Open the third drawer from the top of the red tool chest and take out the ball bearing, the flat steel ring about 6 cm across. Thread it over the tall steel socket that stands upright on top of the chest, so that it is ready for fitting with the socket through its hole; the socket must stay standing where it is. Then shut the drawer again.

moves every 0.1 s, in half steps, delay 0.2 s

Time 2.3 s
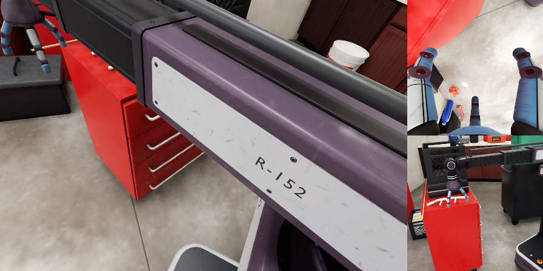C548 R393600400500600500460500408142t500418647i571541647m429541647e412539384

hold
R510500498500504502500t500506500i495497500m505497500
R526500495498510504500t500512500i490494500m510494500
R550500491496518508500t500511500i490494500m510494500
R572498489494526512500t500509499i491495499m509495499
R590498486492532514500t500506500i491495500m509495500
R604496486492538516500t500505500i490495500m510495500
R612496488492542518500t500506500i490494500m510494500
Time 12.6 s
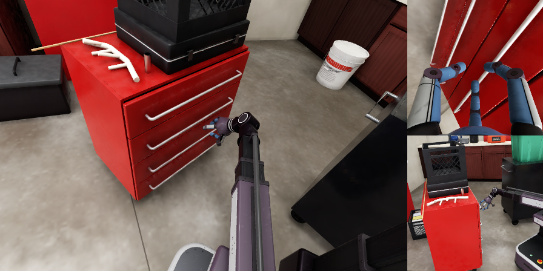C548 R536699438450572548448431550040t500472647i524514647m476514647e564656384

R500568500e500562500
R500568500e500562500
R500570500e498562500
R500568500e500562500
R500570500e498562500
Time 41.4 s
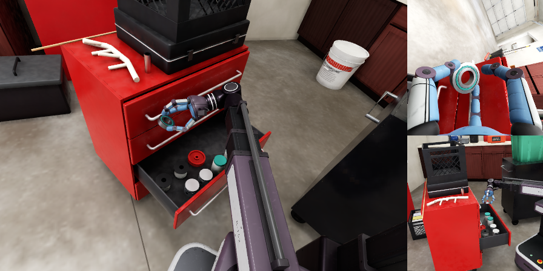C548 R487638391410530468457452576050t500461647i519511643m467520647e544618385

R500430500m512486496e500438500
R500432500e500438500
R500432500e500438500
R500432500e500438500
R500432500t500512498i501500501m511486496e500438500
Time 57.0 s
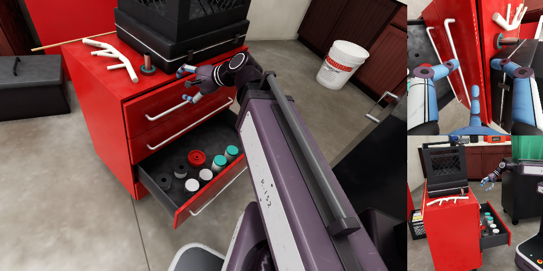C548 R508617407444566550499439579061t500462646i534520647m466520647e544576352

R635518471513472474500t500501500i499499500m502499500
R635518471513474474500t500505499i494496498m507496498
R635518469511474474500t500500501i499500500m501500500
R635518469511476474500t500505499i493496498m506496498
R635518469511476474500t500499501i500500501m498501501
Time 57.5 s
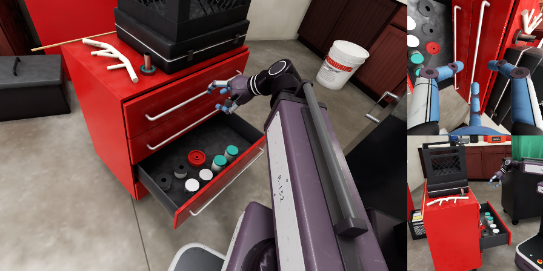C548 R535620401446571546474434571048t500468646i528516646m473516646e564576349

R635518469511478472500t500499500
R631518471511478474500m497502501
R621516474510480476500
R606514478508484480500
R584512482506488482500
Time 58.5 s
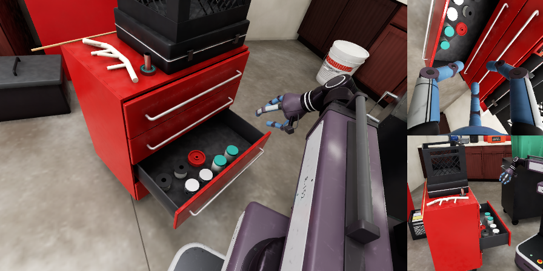C548 R573625392455579543443438555050t500467646i528516647m471517647e589576344

hold
R500502502
R500508502e500508500
R500520500e500520500
R500534500e500534498
R500548500e500546498
R500560500e498556500
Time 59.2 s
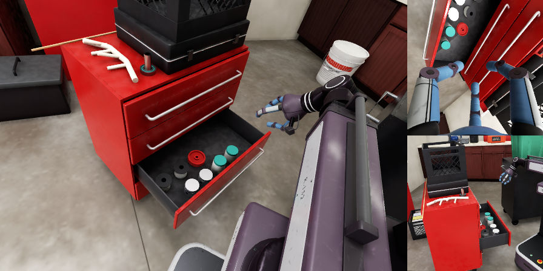C548 R573627393456579542443439555050t500467646i528516647m471517647e589579344

R500572500e496560504
R500576500e494562504
R500572500e496562502
R500572500e498562502
R500570500e498562500
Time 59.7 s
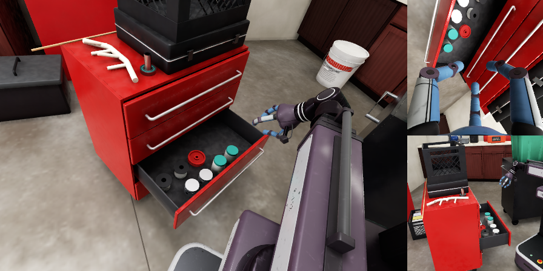C548 R573638393457580542442440555050t500467646i528516647m471517647e589590344

R500568500e498562500
R500572500e498562500
R500570500e498562500
R500570500e498562500
R500568500e500562500
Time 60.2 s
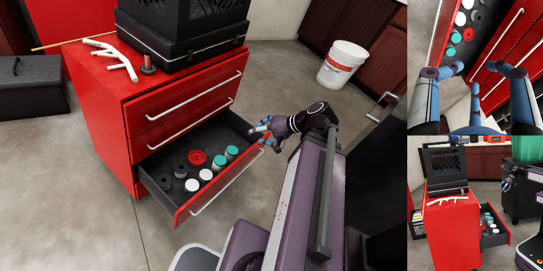C548 R573651393457580541442440555050t500467646i528516647m471517647e589603345

R500568500e500562500
R500570500e500562500
R500568500e498562500
R500568500e498562500
R500570500e498562500
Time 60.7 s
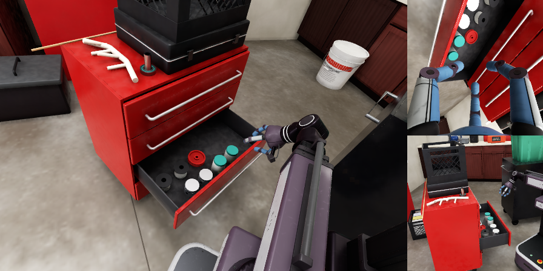C548 R573663393457580541442440555050t500467646i528516647m471517647e589615344

R500568500e498562500
R500562500e500562498
R500552500e502558496
R500538500e502542496
hold
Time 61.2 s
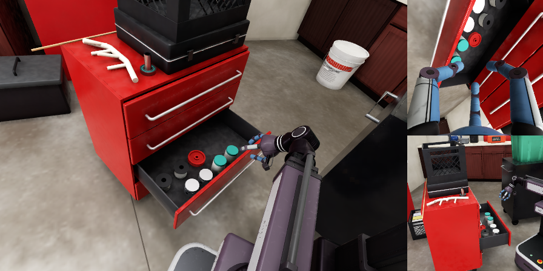C548 R573676393456580542442440555050t500467646i528516647m471517647e589628344

hold
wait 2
R500502500
R500510500e500510498
R500522500e500522498
R500536500e500536498
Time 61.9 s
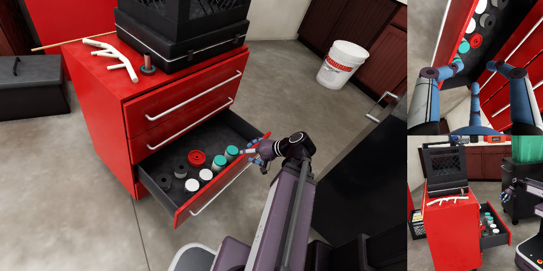C548 R573679393456579542443439555050t500467646i528516647m471517647e589631344

R500548500e498548500
R500562500e498554502
R500572500e494560504
R500574500e496562504
R500574500e496562502
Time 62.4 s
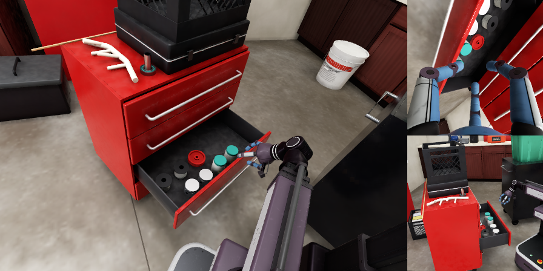C548 R573687393456579542443439555050t500467646i528516647m471517647e589640344

R500570500e498562500
R500568500e498562500
R500570500e498562500
R500570500e498562500
R500570500e498562500
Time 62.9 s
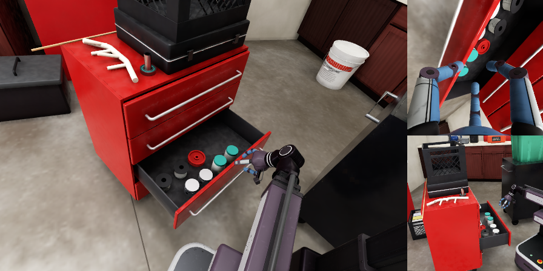C548 R573700393457580541442440555050t500467646i528516647m471517647e589652344

R500568500e498562500
R500570500e498562500
R500568500e500562500
R500570500e498562500
R500570500e498562500
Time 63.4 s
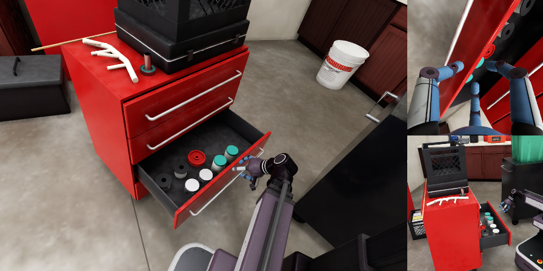C548 R573713393457580541442440555050t500467646i528516647m471517647e589665344

R500570500e498562500
R500570500e498562500
R500568500e500562498
R500562500e502562496
R500552500e504556494
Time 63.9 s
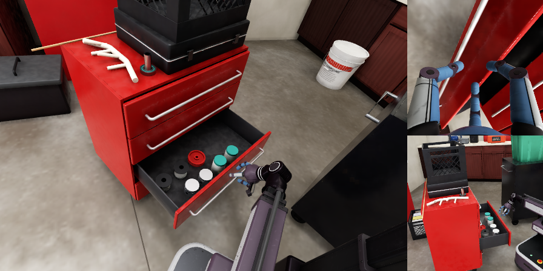C548 R573725393457580541442440555050t500467646i528516647m471517647e589677345

R500536500e502542496
R500520500e502522496
hold
hold
hold
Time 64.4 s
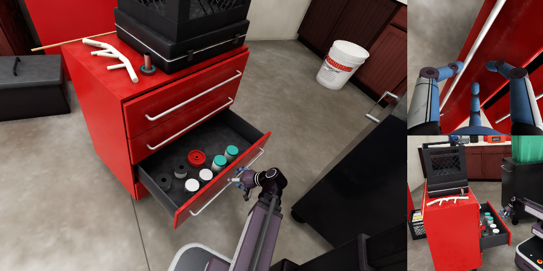C548 R573733393456579542443439555050t500467646i528516647m471517647e589685344

R492500506
R486500512
R480500518
R478500520
R474500525
R471500529
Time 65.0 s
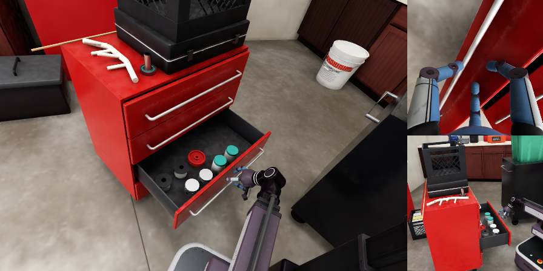C548 R571734394456579542443439555050t500467646i528516647m471517647e588685346

R461500537
R451500545i501503501
R439500557i501504501m500503501
R429500565
R419500576i501505501m499504501
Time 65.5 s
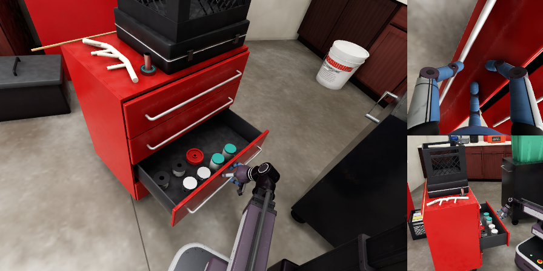C548 R565734401456579542443439555048t500467646i528514646m472514646e582685352

R412500582
R408498588i501505501m499505501
R406498590i502506501
R406498590
R404498590m499505501
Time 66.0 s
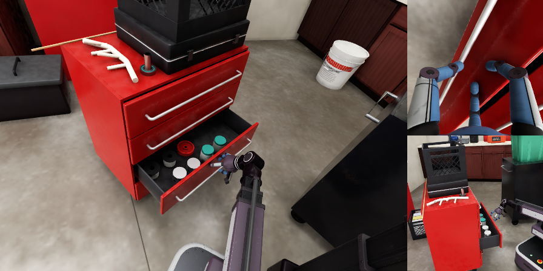C548 R549734415456579542443439555048t500467646i528515646m472515646e570685366

R404498588i502506501
R406498588
R410498584m499505500
R418498578
R427498567
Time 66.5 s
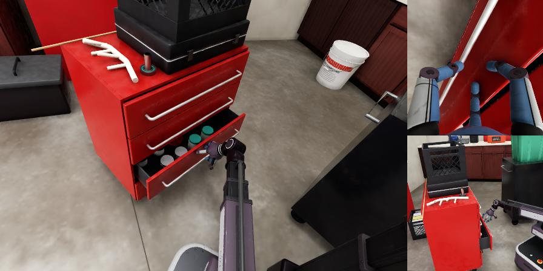C548 R532734432456579542443439555049t500467646i528516647m472516647e556685383

R439498555
R453498545
R463498535m499503501
R472498525
R480498518i502504500
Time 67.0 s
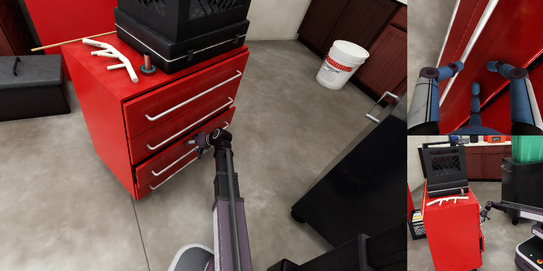C548 R519734444456579542443439555051t500467646i528517647m472518646e546685393

R486498514
R490498510i502502500m499501500
Ri500498500m500498500
Ri499498500m500498500
Rm500498500
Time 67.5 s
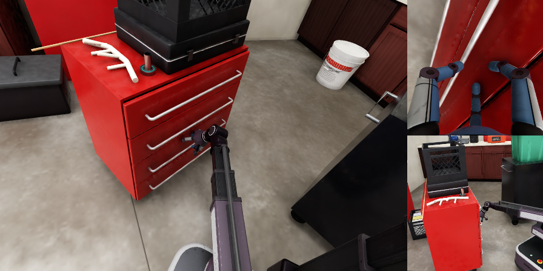C548 R516733447456579542443439555052t500467646i530519646m471519647e544685396

hold
hold
R514500488i500500501m501500500
R529500473
R549500453
R565500439i499500500
